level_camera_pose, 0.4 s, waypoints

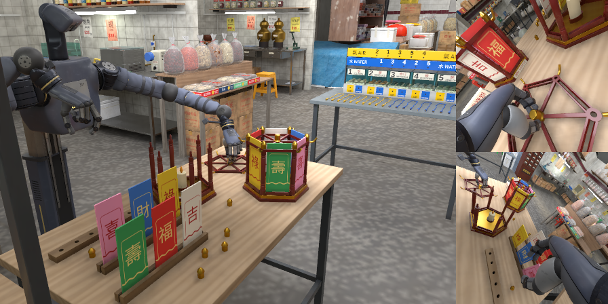R -419 300 1028, 0 100 0, 99 0 14, 40, tips 15 19 124, 24 74 125, 6 74 125, -10 40 66, -22 39 59. L 4 622 1627, 0 100 0, -38 1 92, 18, tips 15 -27 124, 23 -61 126, 6 -59 126, -10 -40 66, -22 -39 60. Base. Camera 652, 0 34 94, 100 1 0
R395575507500600500599500514040t500500500i500500500m500500500r500500500l500500500 L501656657500600500462501592018t500500500i500500500m500500500r500500500l500500500 B500500500

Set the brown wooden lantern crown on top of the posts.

R395575507500600500599500514041 L501655657500600500462501592001t501485496i499506498m500503497r500500496l501500496
